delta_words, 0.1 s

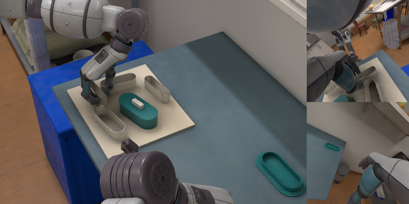R 89 771 462, 0 100 0, 98 0 19, 119, tips 21 -14 152, 30 130 154, 6 130 155. L -162 980 1076, 0 100 0, 82 0 57, 20, tips 22 -35 153, 30 -75 155, 6 -76 155. Base. Camera 1025, 0 69 73, 100 0 0

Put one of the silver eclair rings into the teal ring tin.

R right 0 L right 0 close 17t501489497i500505498m500504498 B500500500
